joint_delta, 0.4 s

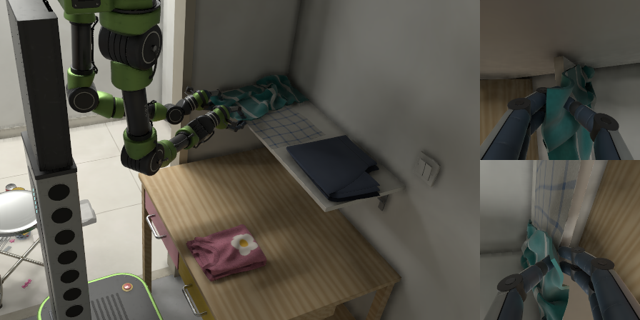R joints -38 2 78 36 32 132, 605 73 1086, 90 18 -40, -35 -28 -90, 0, tips 0 -12 146, 12 6 147, -12 4 148. L joints -6 -12 88 21 36 141, 593 245 1084, 90 30 -32, 38 -18 91, 0, tips 0 8 146, 12 -5 148, -12 -4 147. Torso joints 842. Base. Camera -280 -1381 2104, 43 69 -58, 88 -46 10

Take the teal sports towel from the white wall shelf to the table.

R505491538502476497500t500516494i500489495m500488495 L503491538497476507500t500473484i500522488m500520489
